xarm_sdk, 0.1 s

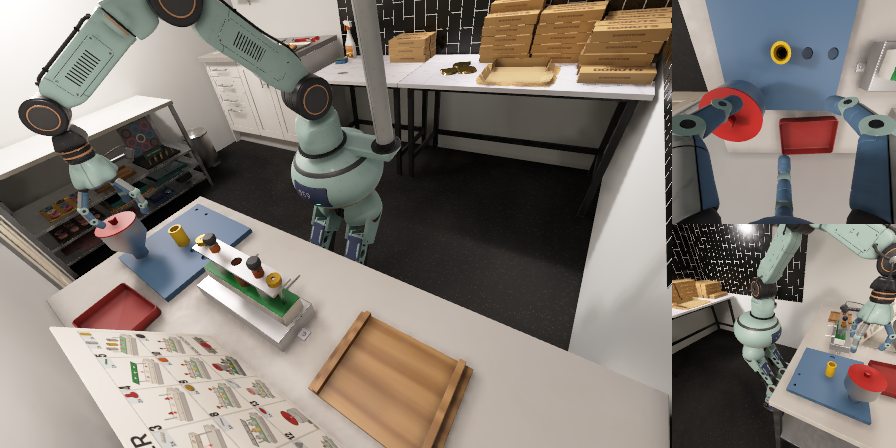R 507 -205 1010, 0 -1 -100, 50 87 -1, 101, tips 0 -60 147, 51 29 147, -49 29 146. Base. Camera 633 653 1397, -54 -53 -65, -58 79 -17
arm.set_servo_cartesian([506.8, -204.6, 1010.2, -179.7, 0.3, 150.3])
arm.set_gripper_position(603)
arm.move_thumb(0.0, -59.6, 146.8)
arm.move_index(50.7, 29.2, 146.8)
arm.move_middle(-49.3, 28.7, 146.5)
base.move(0.0, 0.0, 0.0)

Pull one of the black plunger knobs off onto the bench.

arm.set_servo_cartesian([495.8, -150.5, 1018.2, -179.9, 0.0, 150.3])
arm.set_gripper_position(498)
arm.move_thumb(0.0, -54.6, 146.8)
arm.move_index(40.7, 23.2, 146.8)
arm.move_middle(-38.3, 22.7, 146.5)
base.move(0.0, -0.1, 0.0)
